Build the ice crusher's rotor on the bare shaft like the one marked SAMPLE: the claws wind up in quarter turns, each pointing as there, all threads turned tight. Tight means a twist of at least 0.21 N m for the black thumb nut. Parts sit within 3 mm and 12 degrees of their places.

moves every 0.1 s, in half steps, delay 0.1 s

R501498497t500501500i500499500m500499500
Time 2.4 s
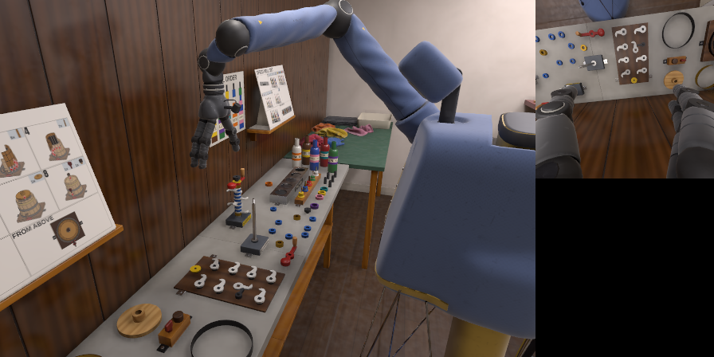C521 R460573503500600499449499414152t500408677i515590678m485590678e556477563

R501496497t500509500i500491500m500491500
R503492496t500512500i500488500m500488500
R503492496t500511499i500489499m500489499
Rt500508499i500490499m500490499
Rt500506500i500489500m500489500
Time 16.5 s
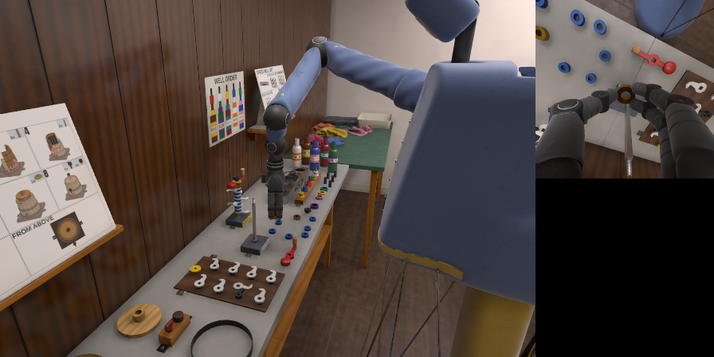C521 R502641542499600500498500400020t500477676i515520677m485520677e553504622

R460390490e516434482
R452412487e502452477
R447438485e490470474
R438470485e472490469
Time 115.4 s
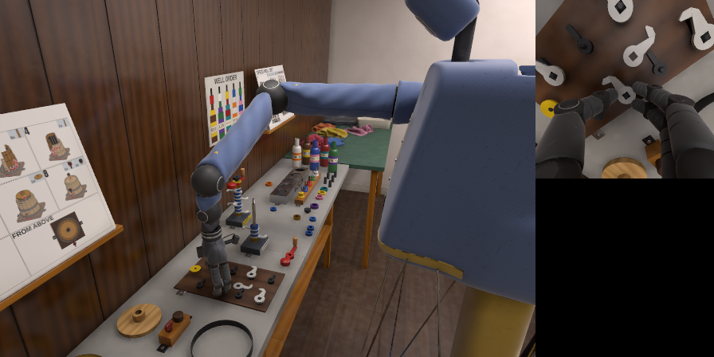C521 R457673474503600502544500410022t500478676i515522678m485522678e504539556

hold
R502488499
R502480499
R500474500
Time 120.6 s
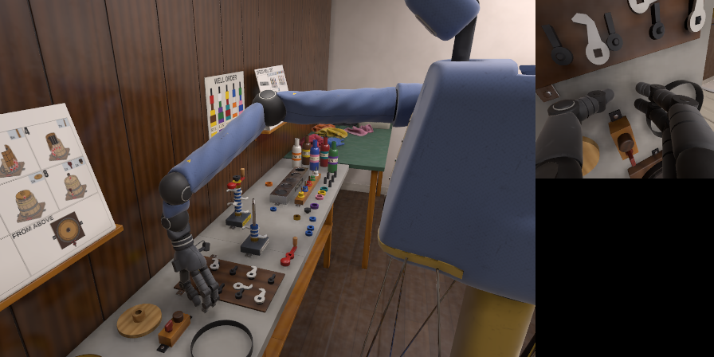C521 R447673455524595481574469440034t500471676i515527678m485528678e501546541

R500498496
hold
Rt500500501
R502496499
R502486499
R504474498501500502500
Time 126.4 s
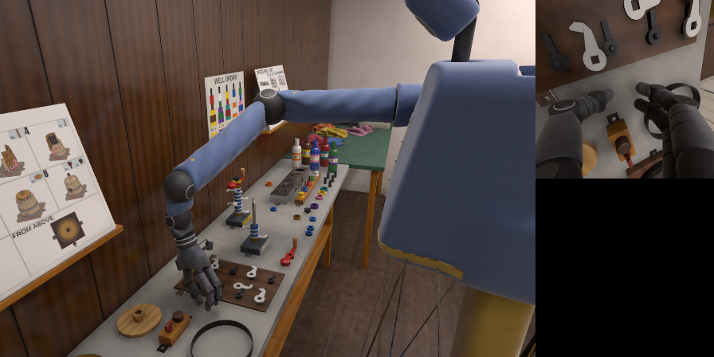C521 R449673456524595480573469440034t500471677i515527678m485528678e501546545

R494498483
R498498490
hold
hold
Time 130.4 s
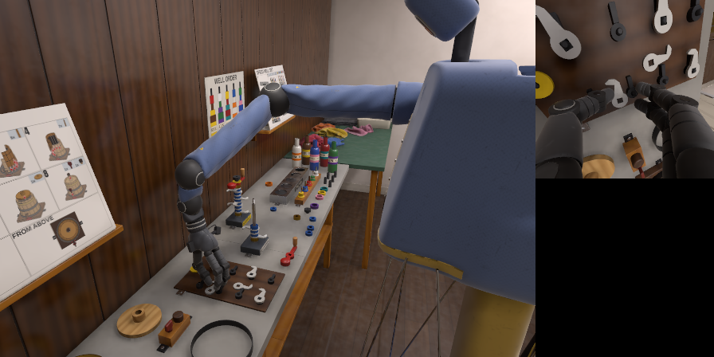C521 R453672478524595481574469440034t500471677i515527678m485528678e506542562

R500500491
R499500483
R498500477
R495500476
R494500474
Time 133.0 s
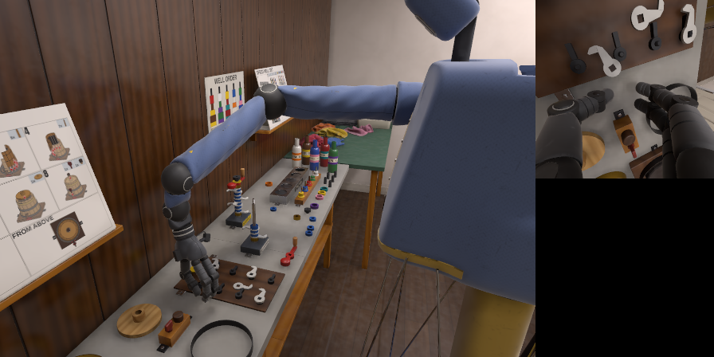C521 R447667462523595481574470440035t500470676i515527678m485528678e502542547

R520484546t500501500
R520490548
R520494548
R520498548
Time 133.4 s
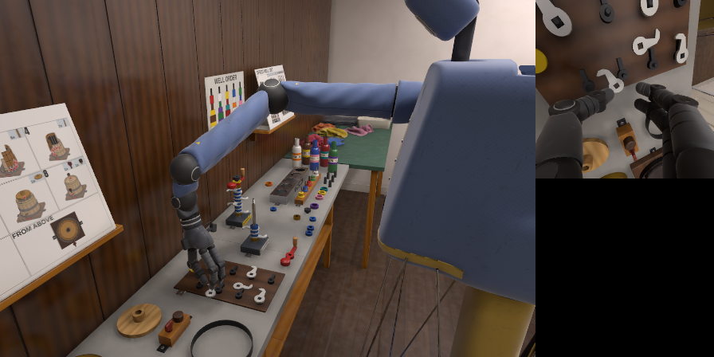C521 R451665472523595480574470440034t500471677i515527678m485528678e504539557

R520500543
R517510536
R512520525
R508522512
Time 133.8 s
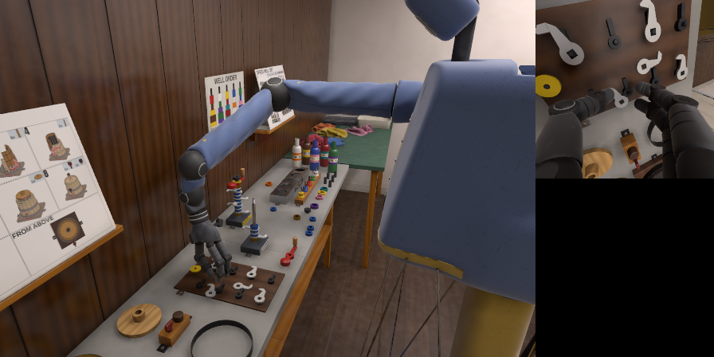C521 R454666480523595480574469440034t500471677i515527678m485528678e507538566

R503518501
R501514497e496506491
R501512497
R501508497
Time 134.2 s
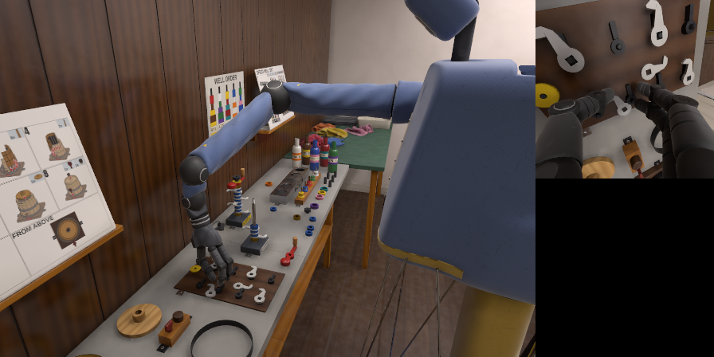C521 R455670482524595481574469440034t500471677i515527678m485528678e507541567

R501506497
R499504494
R501500488
R502500486
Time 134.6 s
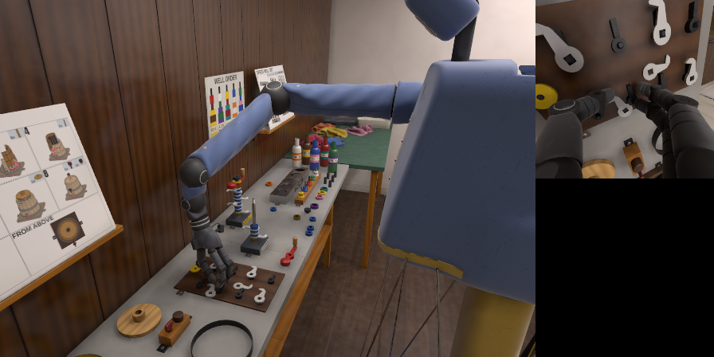C521 R455672481524595481574469440033t500472676i515527678m485528678e507541566

R501500484
R499498485
R501498484t500499501
R501500484
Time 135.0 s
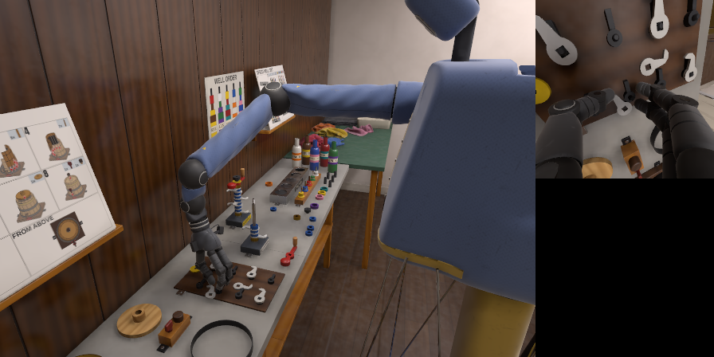C521 R455672478524595481574469440033t500472676i515527678m485528678e506542564

R500500487
R500500491t500498500
hold
hold
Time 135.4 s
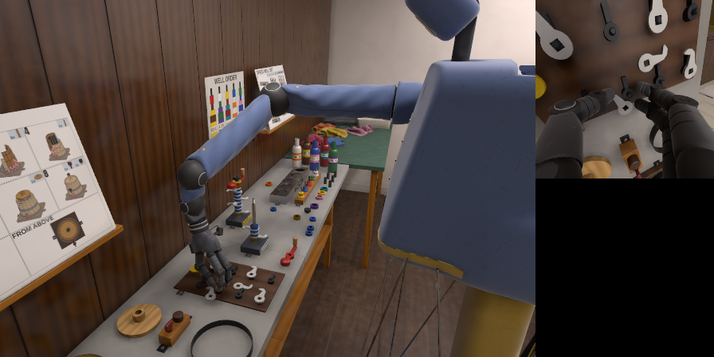C521 R455672476524595481574470440033t500472676i515527678m485528678e506542563

hold
R501498493
R502498490t500498501
R503488492
R503476496
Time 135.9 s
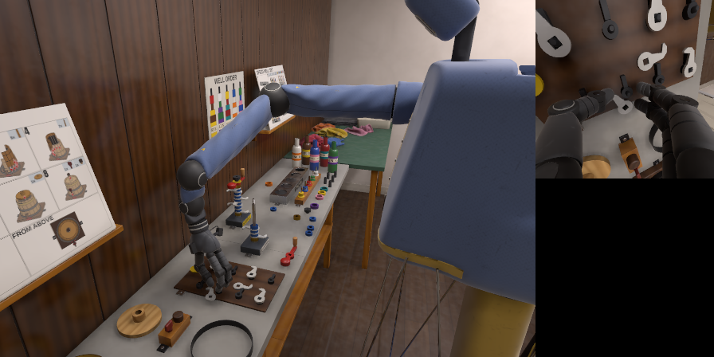C521 R454672475524595481574469440034t500471676i515527678m485528678e506542562

R501466497504496505500t500501500
R500462496507490510500
R498470486511486515500
R494486478512484516500
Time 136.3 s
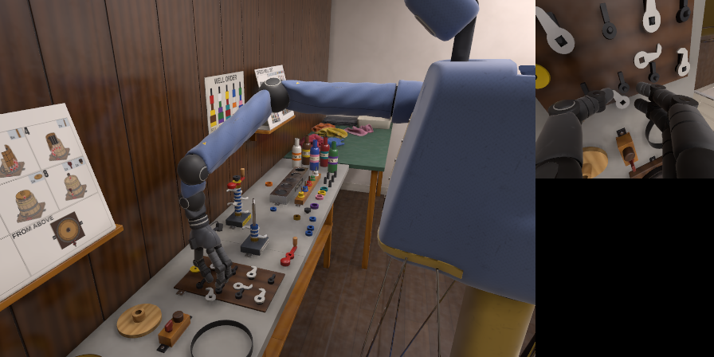C521 R454666475521596484577473441035t500470677i515527678m485528678e506537562

R488504470515482522500
R486516465516480524500
R486518467512482521500
R490512474509488515500
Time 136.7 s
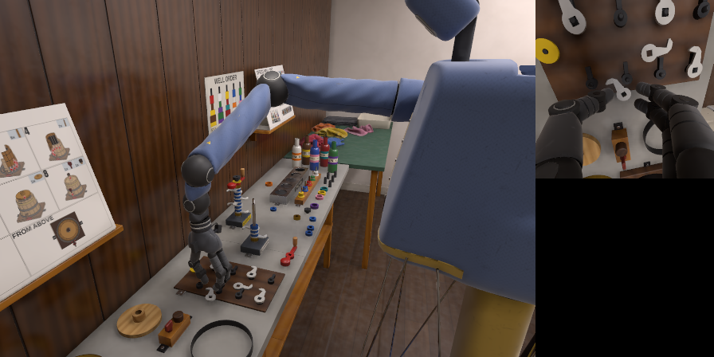C521 R452666470508600495586491450034t500471677i515527678m485528678e503532552

R496506486504494509500
hold
hold
hold
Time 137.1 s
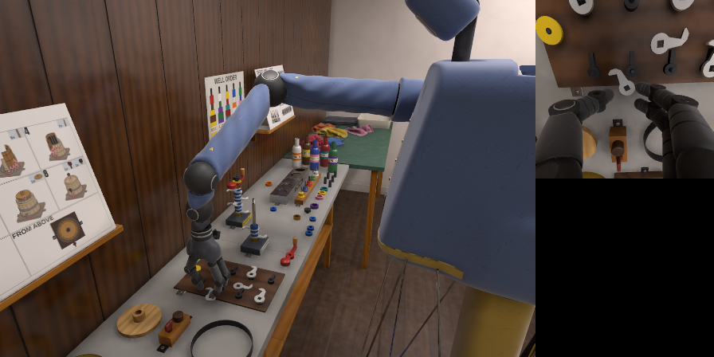C521 R450668466501600499589499455034t500471677i515527678m485528678e502531547

hold
hold
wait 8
R502484499i500501500e501486497
R504474500
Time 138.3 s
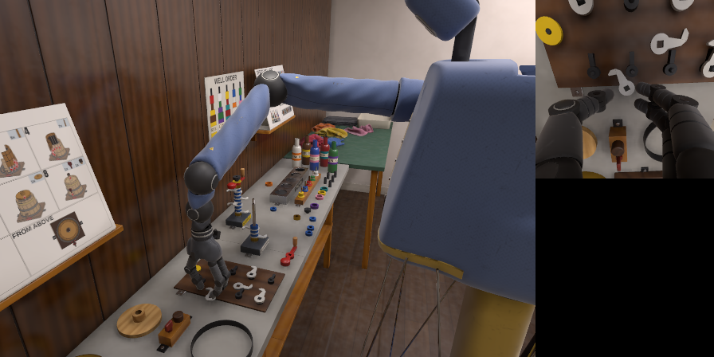C521 R450668466501600499589499455034t500471677i515527678m485528678e502531547

R504480500500498500500
R503496501500496500500
R500512500
R502520499
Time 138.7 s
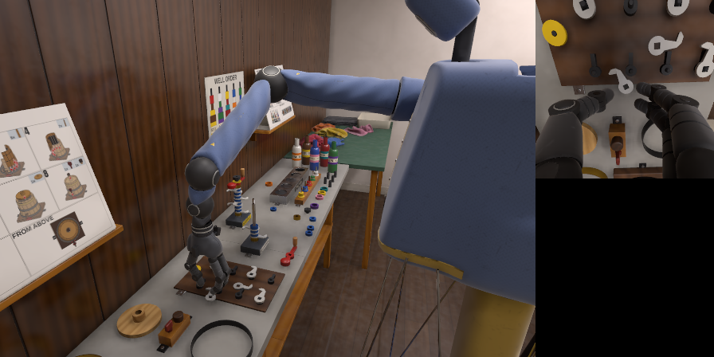C521 R451666467501600499590499456035t500471677i515528678m485528678e503528548

R502514499
hold
hold
hold
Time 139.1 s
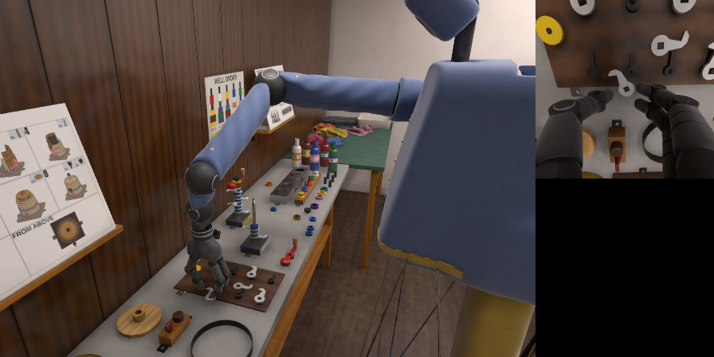C521 R450668467501600499590499456035t500471677i515528678m485528678e502530547

Rt500497501i500503501m500504501
Rt500483504i500518504m500518504
Rt500464506i500540505m500537505
Rt500447500i500547500m500552500
Rt500458496i500543495m500540496
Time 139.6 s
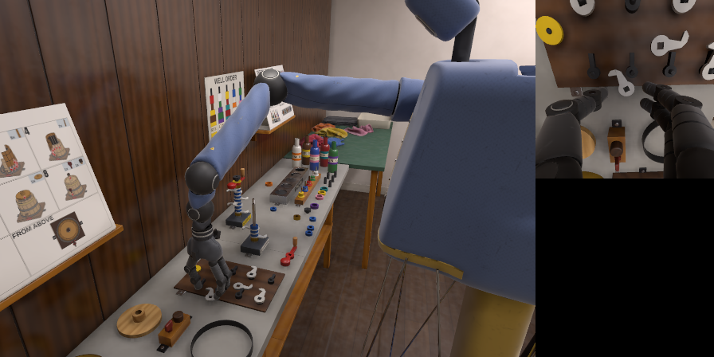C521 R450668467501600499590499456071t500453682i515547683m485546683e502530547

Rt500474494i500526494m500526494
Rt500489496m500512496
Rt500494498
Rt500497499
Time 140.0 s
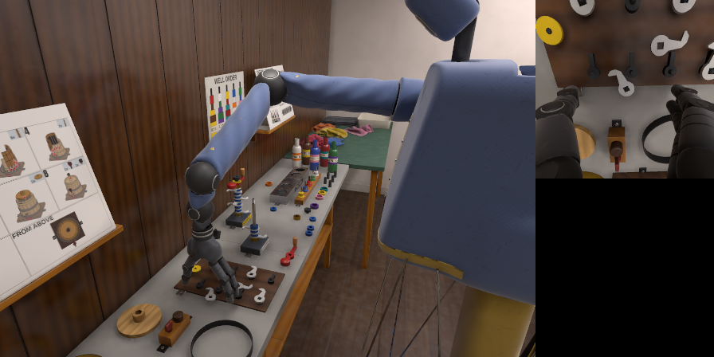C521 R450668467501600499590499456152t500410678i515589678m485588678e502530547

Rt500508500i500492500m500491500
Rt500513500i500488500m500487500
Ri500489500m500488500
Rt500509500i500489500m500489500
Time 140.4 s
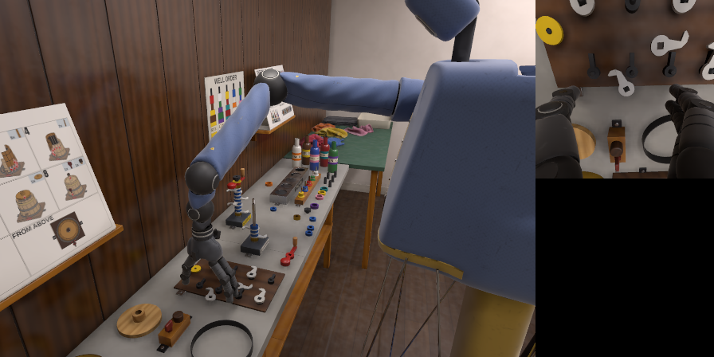C521 R450668467501600499590499456143t500416677i515582679m485581678e502530547

Rt500507500i500489500m500488500
Rt500507500i500489500m500488500
Rt500506500i500489500m500488500
Rt500507500i500489500m500488500
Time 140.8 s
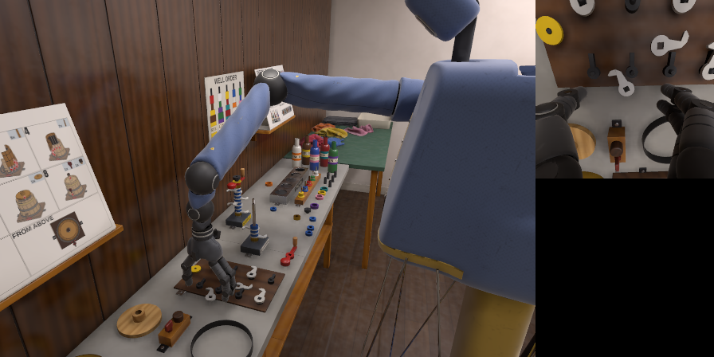C521 R450668467501600499590499456118t500426677i515568678m485567678e502530547

Rt500508499i500489500m500488500
Rt500509499i500489500m500488500
Rt500509500i500488500m500488496
Rt500509500i500488494m500488490
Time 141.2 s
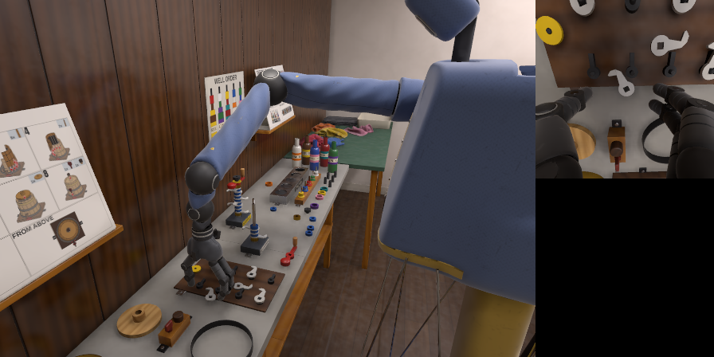C521 R450668467501600499590499456095t500436677i515555678m485552678e502530547

Rt500509500i500488489m500487484
Rt500509500i500487483m500488486
Rt500511496i500489488m500490492
Rt500512490i500491493m500497497
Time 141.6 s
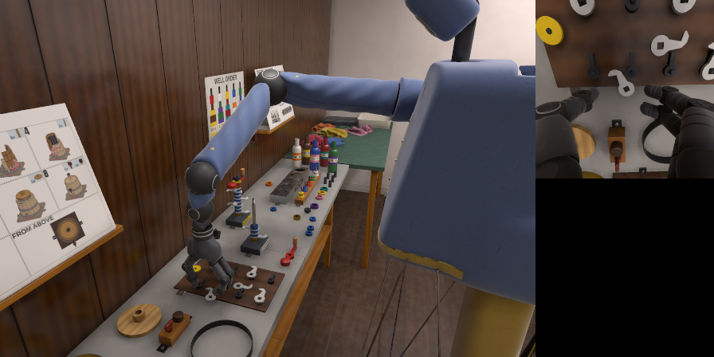C521 R450668467501600499590499456066t500447677i515537667m485535663e502530547

Rt500512486i500498498m500497500
Rt500512486i500497499m500498500
Rt500510491
Rt500505499
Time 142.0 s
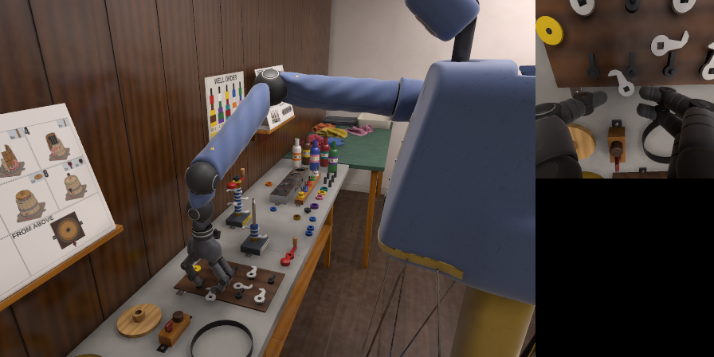C521 R450668467501600499590499456044t500463663i515530660m485530660e502530547

Rt500500504i500495498m500495498
Rt500497501i500499500m500499500
Rt500500497
Rt500503497i500502501m500502501
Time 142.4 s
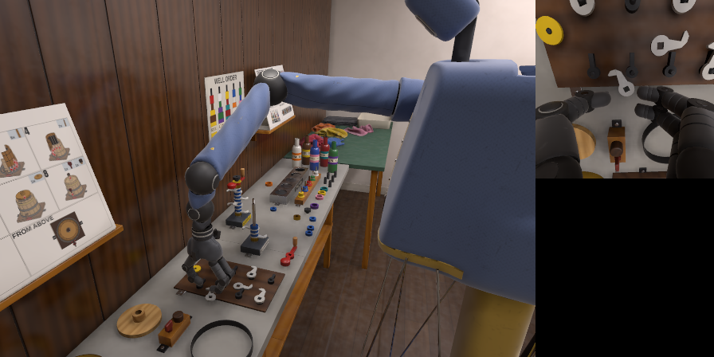C521 R450668467501600499590499456038t500466661i515527659m485527660e502530547

hold
hold
hold
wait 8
R502518499
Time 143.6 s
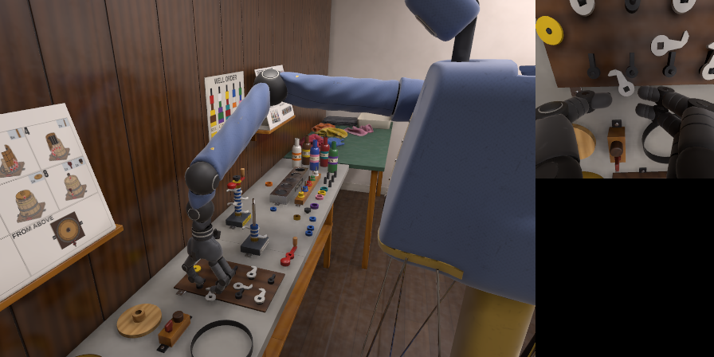C521 R450668467501600499590499456036t500470659i515528660m485528660e502530547

R502538499500498500500
R504542498
R502532499
R502524499
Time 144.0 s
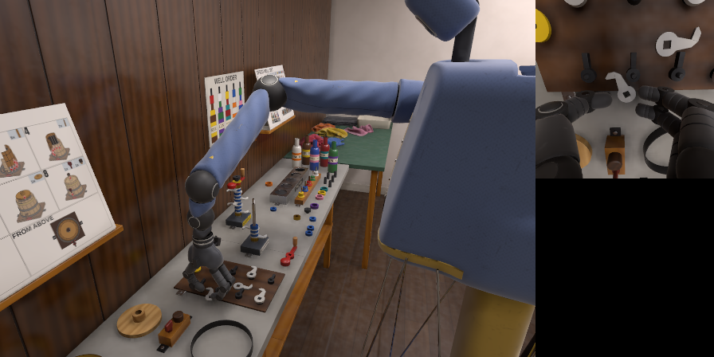C521 R450675467501600499590498457036t500470659i515528660m485528660e502534546

R504520498
R504510498
R502502499
hold
Rt500504500i500496500m500496500
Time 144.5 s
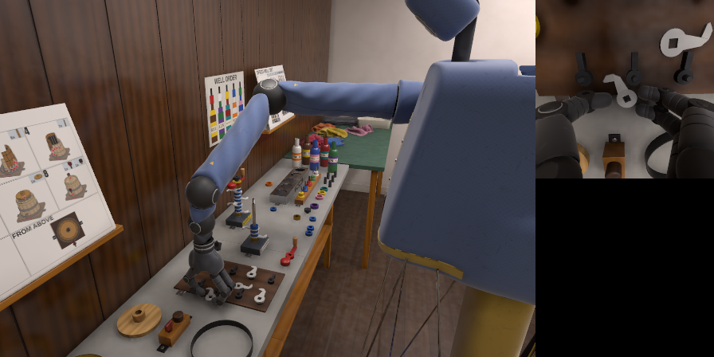C521 R451679467501600499590499457036t500470658i515528660m485528660e502537546

Rt500505500i500495500m500495500
Rm500495500
Rt500503501i500496501m500495500
Ri500496501m500495500
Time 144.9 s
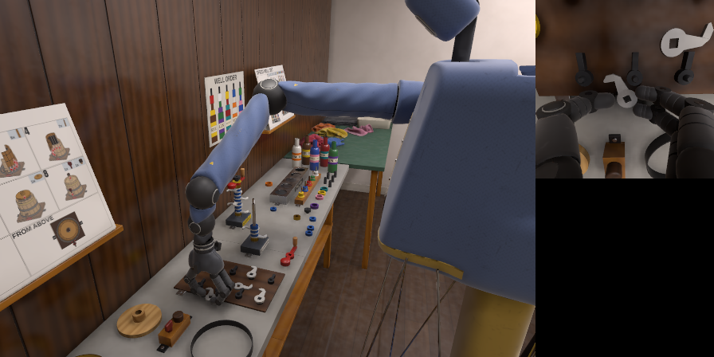C521 R450679467501600499590499457027t500474658i515524660m485523660e502538546

Rt500502501i500495501m500495500
Rt500503500i500495500m500495500
Rt500499500i500499500m500499500
Rt500501499i500499499m500499499
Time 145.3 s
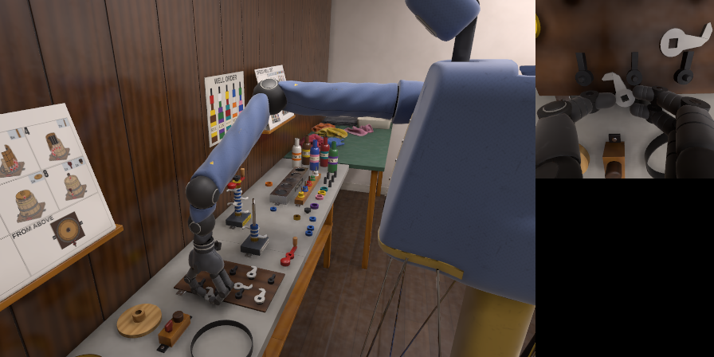C521 R451679467501600499590499457022t500475659i515520661m485519661e502537546

Rt500503498i500498498m500497498
Ri500498499
Rt500504499i500497499
Rm500496498
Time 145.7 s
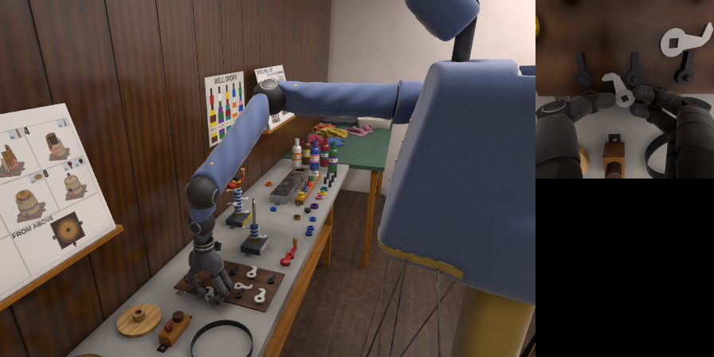C521 R451679467501600499590499457022t500475658i515520660m485519660e502538546

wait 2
R502490499
R502482499
R502476499
R502472499
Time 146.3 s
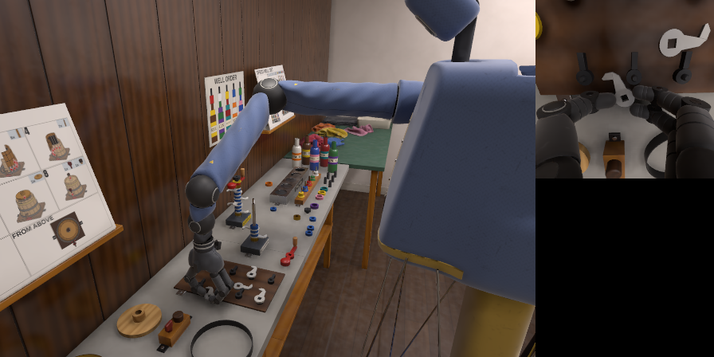C521 R451678467501600499590499457021t500476658i515520660m485519660e502537546

R502464499
R504454503500498500500
R510440517500484500500e509448518
R519428535500466500500e515426526
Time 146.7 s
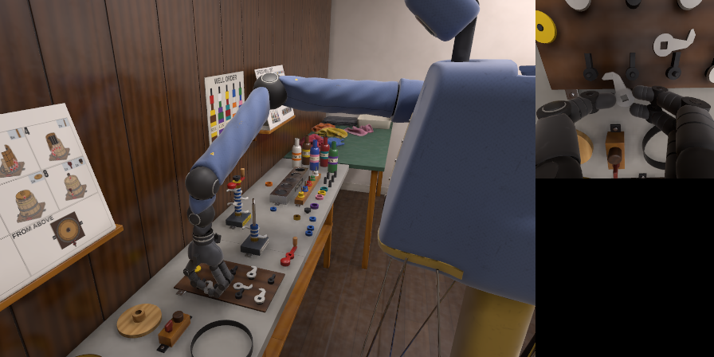C521 R451671467501600499591499458021t500476659i515520660m485519660e502532548

R529426553500448500500
R536432563500436500500
R534440568499430498500
R533448564501428497500
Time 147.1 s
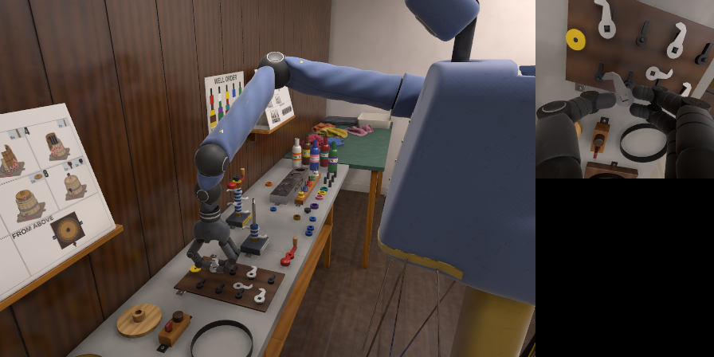C521 R456657477500600500600500490021t500476659i515520660m485519660e507515556

R532454558501428497500e532424529
R531456556502428499500
R530456554500428500500
R530458554499428498500
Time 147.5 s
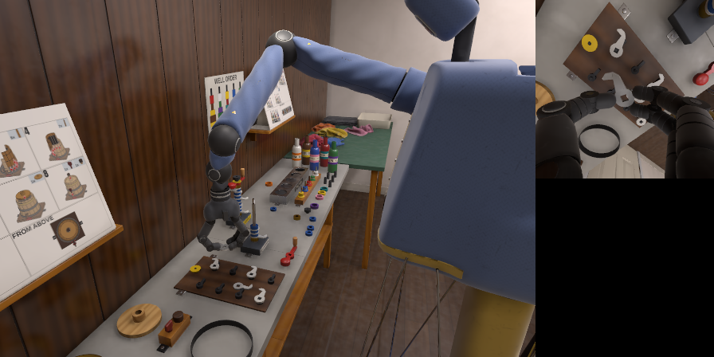C521 R462647490500600501591499542021t500476659i515520660m485519660e514498563

R529460553499428498500
R529462553500430500500
R528462551500430500500e539442521
R529460553501428497500e541438516
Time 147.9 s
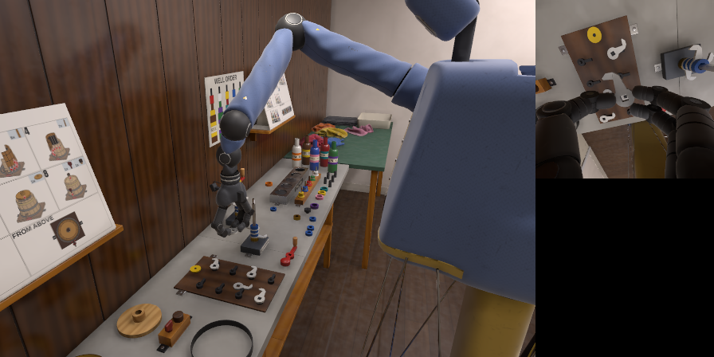C521 R468639501500600500558500581021t500476659i515520660m485519660e522485570

R530460554501428497500e543440517
R531462556499428498500e546446523
R533462560499428498500e548464546
R534462563500428500500e549480561
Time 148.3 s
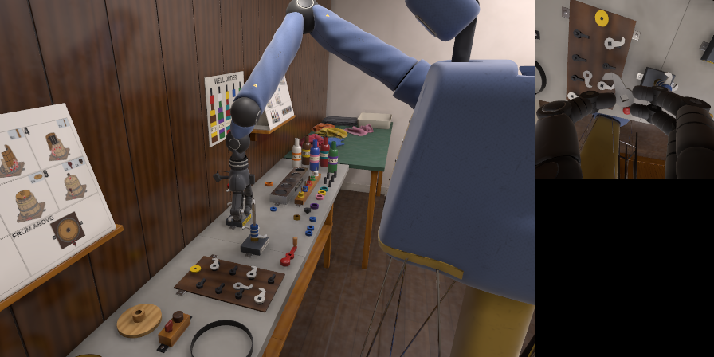C521 R474631513500600500509500600021t500476659i515520660m485519660e532472574

R537466569500430500500e552492577
R542470575499430498500e555496580
R541482578501438497500e553494566
R539496574502450499500e546490547
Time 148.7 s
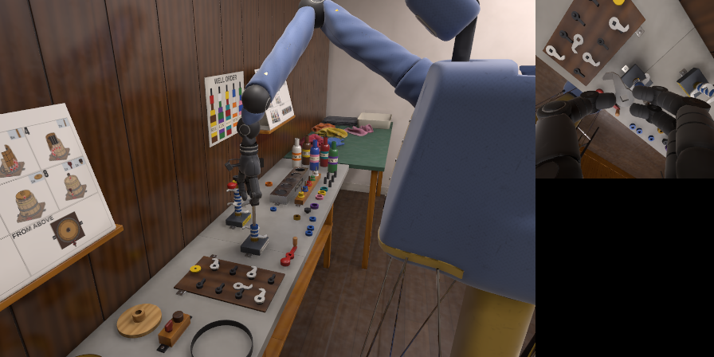C521 R482624528500600499459501591021t500476659i515520660m485519660e544468589

R533504555502468499500
R522504536
R510504517502496499500
hold
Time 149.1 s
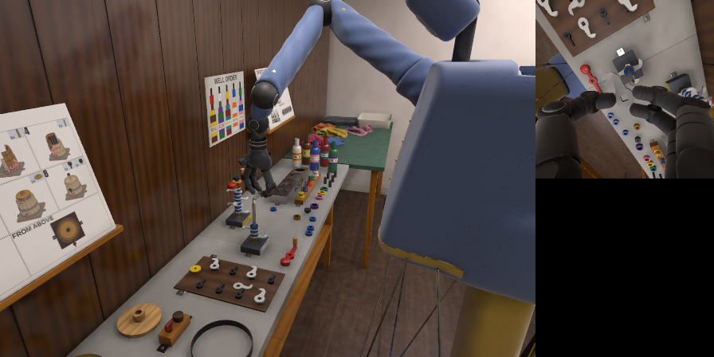C521 R489624541500600500438500578021t500476659i515520660m485519660e552466597

hold
hold
hold
hold
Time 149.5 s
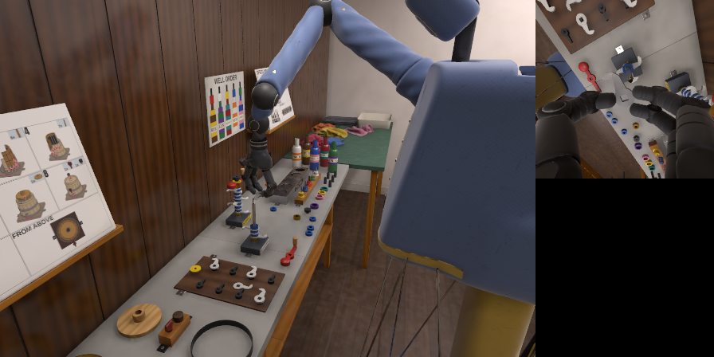C521 R489625542500600500437500578021t500476659i515520660m485519660e552466597

R500496496
hold
hold
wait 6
R485500492496492497500
